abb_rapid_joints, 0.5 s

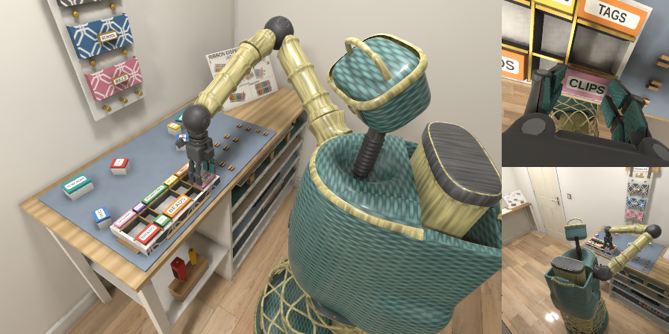R joints 136 39 56 128 117 69 89, 541 -98 85, 0 0 -100, -26 -96 0, 66. Torso joints 436. Base. Camera 195 574 768, 18 -73 -66, -96 -27 3
MoveAbsJ [135.5,38.9,56.1,128.1,117.2,69.0,88.9], vmax, fine, tool0;
g_MoveTo 66.2;
Set_torso [436.2];
Set_base [0.0,0.0,0.0];

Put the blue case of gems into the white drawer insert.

MoveAbsJ [130.7,27.7,58.7,113.9,120.7,69.1,91.7], vmax, fine, tool0;
g_MoveTo 53.7;
Set_torso [437.4];
